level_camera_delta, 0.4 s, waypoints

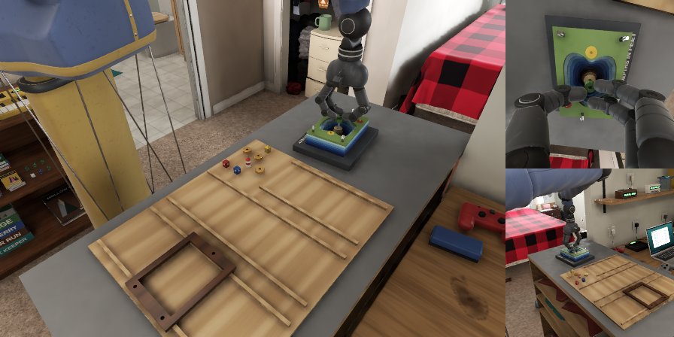R 240 491 833, 1 100 1, -81 0 59, 5, tips 0 -16 159, 15 15 161, -15 7 158. Camera 1438, -2 63 78, 100 4 0

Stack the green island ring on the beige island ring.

R500506500500500500495t500505497i500492495m500500500
